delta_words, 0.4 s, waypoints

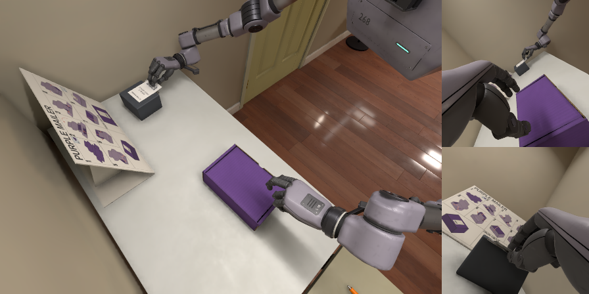R -246 666 710, -58 52 -62, -36 -85 -38, 0, tips 15 41 123, 21 54 125, 5 55 125, -11 40 61, -27 38 55. L 184 565 202, -30 91 30, 64 42 -64, 55, tips 15 -12 124, 24 -82 126, 5 -82 125, -11 -40 66, -27 -37 60. Base. Camera 746, 4 85 52, 100 -4 0

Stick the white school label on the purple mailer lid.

R right 1 up 4 away 1 tipaway 0 open 1t501509497i499492497m500493496r500501497l500500498 L right 0 open 1t500499500i500500500m500500500r500500500l500500500 B500500500
